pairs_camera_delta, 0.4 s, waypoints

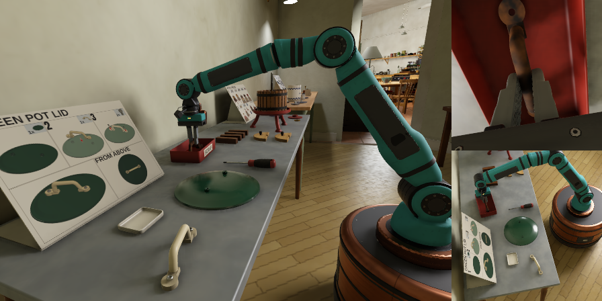R -141 -39 1061, 5 96 28, -97 -2 26, 13. Camera 319, -5 -96 -28

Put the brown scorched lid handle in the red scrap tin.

position x=+1 y=+14 z=+5 rotation rx=+0.0 ry=+0.0 rz=+0.1 grip=-13
